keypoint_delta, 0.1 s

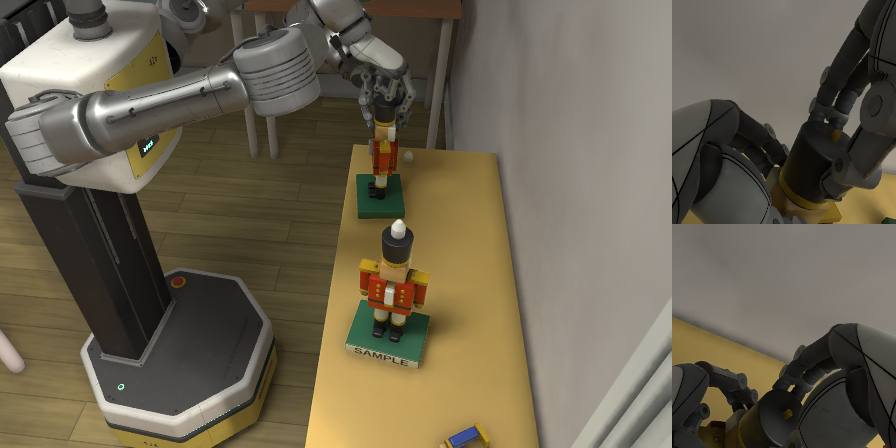R 98 625 1010, 0 100 0, 91 0 -41, 47, tips 13 20 134, 26 82 135, 7 83 135, -11 46 62. L 101 687 1019, 2 55 -84, -100 0 -2, 37, tips 14 -24 134, 26 -77 135, 6 -77 135, -11 -46 60. Base. Camera 899, -1 70 72, 100 1 0

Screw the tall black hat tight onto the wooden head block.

R500500499489500470511500532t500497500i500503500m500503500r500500500 L500500499515500501485500500t501460485i498520495m500518494r500500500 B500500500
